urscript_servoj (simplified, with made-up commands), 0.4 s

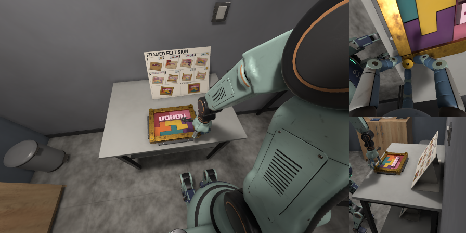R joints -5 9 137 -2 23 54, 297 31 54, 1 0 -100, 69 -73 0, 30, tips 0 -23 147, 20 12 146, -20 12 146. Torso joints 203. Base. Camera 45 200 656, 52 -7 -85, -14 -99 0
servoj([-0.0955, 0.1607, 2.3900, -0.0393, 0.4021, 0.9460])
rq_move(201)
set_thumb([0.000, -0.023, 0.147])
set_index([0.020, 0.012, 0.146])
set_middle([-0.020, 0.012, 0.146])
set_torso([0.203])
set_base([0.000, 0.000, 0.0000])

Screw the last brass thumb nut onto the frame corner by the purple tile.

servoj([-0.0931, 0.1610, 2.3893, -0.0341, 0.4035, 0.0563])
set_middle([-0.019, 0.011, 0.146])
